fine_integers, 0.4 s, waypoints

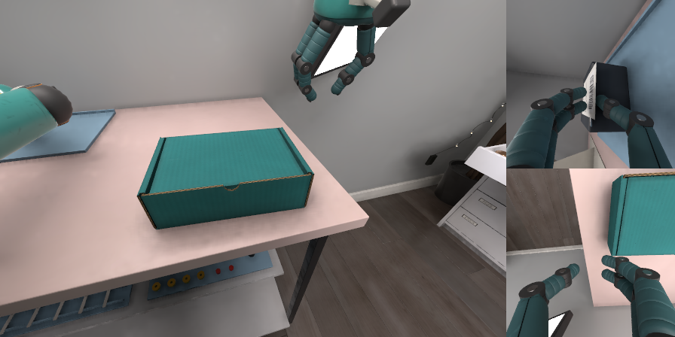R 525 -115 959, 24 3 -97, -20 98 -2, 32, tips 0 -25 145, 12 24 147, -12 24 147. L 621 589 885, 36 92 -16, 5 -18 -98, 12, tips 0 16 145, 12 -14 147, -12 -13 147. Base. Head 0 38. Camera 194 0 1048, 79 0 -62, 0 -100 0
52529,-11501,95889,-2895,28797,25,3164,0,-2491,14536,1151,2394,14676,-1152,2371,14694,62134,58874,88539,-17256,2262,-3525,1184,0,1565,14528,1152,-1393,14672,-1151,-1266,14692,0,0,0,6,6639

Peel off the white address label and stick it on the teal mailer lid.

52513,-11474,95877,-2895,28797,25,3166,0,-2487,14542,1151,2385,14681,-1151,2406,14702,62225,58960,88550,-17256,2261,-3525,0,0,771,14530,1152,-619,14679,-1151,-503,14697,17,9,-2,95,6619
